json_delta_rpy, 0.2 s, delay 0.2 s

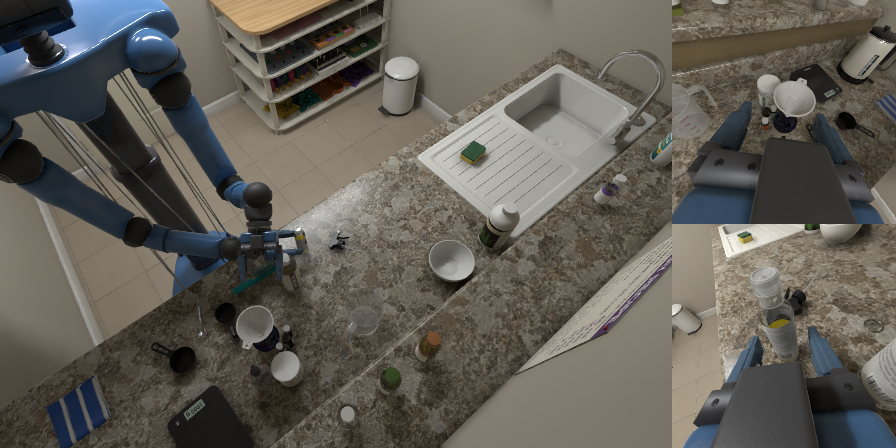R 494 306 63, 29 87 -41, 95 -31 0, 66. L 634 131 273, 71 -50 -50, -57 -82 0, 88. Base. Camera 1103 79 1215, -43 28 -86, 61 79 -4

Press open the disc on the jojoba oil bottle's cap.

{"right": {"position": {"x": 1.9, "y": 6.0, "z": -0.2}}}
